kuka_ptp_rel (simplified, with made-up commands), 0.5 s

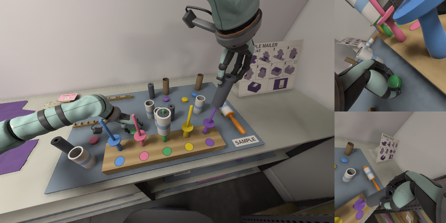R joints 148 55 -104 106 -120 131 -100, 457 -142 1139, -2 0 -100, 49 -87 -1, 30, tips 13 17 104, 18 59 105, 3 59 105. L joints 59 71 -53 111 114 -62 -14, 474 180 848, 0 0 -100, -24 97 0, 32, tips 13 -17 104, 18 -62 105, 3 -62 105. Torso joints 186. Base. Head 3 36. Camera 184 5 1303, 68 4 -74, 4 -100 -1

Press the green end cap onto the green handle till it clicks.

R: PTP_REL {A1 -1.99, A2 -0.08, A3 0.68, A4 1.59, A5 -0.34, A6 -1.17, A7 2.75}
R: GRIP(15.0)
R: SET_thumb({thumb_x -0.1, thumb_y 2.1, thumb_z -0.3})
R: SET_index({index_x -0.1, index_y -1.7, index_z 0.1})
L: PTP_REL {A1 -0.10, A2 -0.01, A3 0.02, A4 -0.13, A5 0.05, A6 0.01, A7 -0.21}
L: GRIP(17.4)
